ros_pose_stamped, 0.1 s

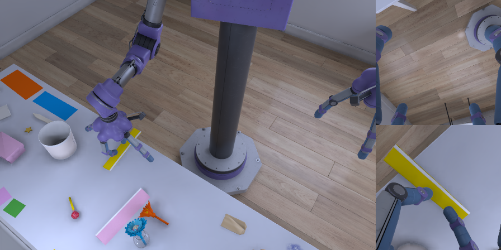R 512 -347 783, -1 0 -100, 97 -23 -1, 34, tips 0 -27 179, 146 0 158, 0 27 179, -146 0 158. L 444 406 1094, 0 0 -100, 0 -100 0, 195, tips 0 110 179, 110 0 179, 0 -110 179, -110 0 179. Camera 1083 86 1770, -59 -16 -79, -26 97 -1
right_pose: {position: {x: 0.5122, y: -0.3474, z: 0.7826}, orientation: {x: -0.785, y: -0.619, z: 0.003, w: 0.001}}
right_gripper: {position: 0.0344}
right_thumb: {thumb_x: 0.0000, thumb_y: -0.0271, thumb_z: 0.1789}
right_index: {index_x: 0.1460, index_y: 0.0000, index_z: 0.1576}
right_middle: {middle_x: 0.0002, middle_y: 0.0269, middle_z: 0.1789}
right_ring: {ring_x: -0.1460, ring_y: 0.0000, ring_z: 0.1575}
left_pose: {position: {x: 0.4440, y: 0.4056, z: 1.0935}, orientation: {x: 1.000, y: 0.000, z: 0.000, w: 0.000}}
left_gripper: {position: 0.1954}
left_thumb: {thumb_x: 0.0000, thumb_y: 0.1098, thumb_z: 0.1788}
left_index: {index_x: 0.1099, index_y: 0.0000, index_z: 0.1788}
left_middle: {middle_x: 0.0000, middle_y: -0.1099, middle_z: 0.1788}
left_ring: {ring_x: -0.1099, ring_y: -0.0001, ring_z: 0.1788}

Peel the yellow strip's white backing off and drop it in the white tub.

right_pose: {position: {x: 0.5123, y: -0.3473, z: 0.7796}, orientation: {x: -0.806, y: -0.592, z: -0.001, w: -0.001}}
right_gripper: {position: 0.0342}
right_thumb: {thumb_x: 0.0000, thumb_y: -0.0273, thumb_z: 0.1789}
right_index: {index_x: 0.1454, index_y: 0.0000, index_z: 0.1578}
right_middle: {middle_x: 0.0002, middle_y: 0.0272, middle_z: 0.1785}
right_ring: {ring_x: -0.1460, ring_y: 0.0000, ring_z: 0.1576}
left_pose: {position: {x: 0.4438, y: 0.4056, z: 1.0936}, orientation: {x: 1.000, y: 0.000, z: 0.000, w: 0.000}}
